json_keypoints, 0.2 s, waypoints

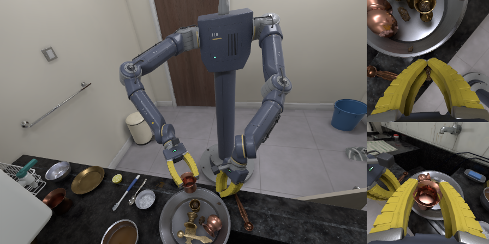R 818 -203 130, 83 47 -31, 50 -87 0, 47. L 799 -78 13, 26 -39 -89, -83 -55 0, 0. Camera 1202 -92 717, -78 -17 -61, -10 98 -16
{"right": {"points": [719.3, -259.6, 166.7, 801.6, -173.5, 130.0, 835.0, -231.6, 130.1]}, "left": {"points": [768.1, -31.5, 119.3, 790.8, -83.4, 13.1, 807.5, -72.4, 13.1]}}

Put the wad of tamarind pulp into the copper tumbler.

{"right": {"points": [719.2, -259.9, 166.8, 802.8, -176.1, 130.1, 833.7, -229.7, 130.2]}, "left": {"points": [768.9, -31.3, 125.2, 791.8, -83.3, 19.1, 808.5, -72.3, 19.1]}}
